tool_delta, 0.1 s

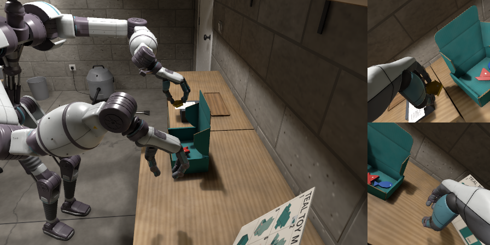R -49 539 606, 1 100 -2, 100 -1 8, 35, tips 22 30 153, 30 86 154, 5 85 154. L -22 540 1118, 19 98 -1, -98 20 2, 33, tips 21 -31 153, 30 -88 155, 6 -81 154. Base. Camera 1568, 1 51 86, 100 -1 0

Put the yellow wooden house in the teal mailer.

R500500500500500500499t500500500i500500500m500499500 L535543500503500502485t501491498i500510498m500500500 B500500500
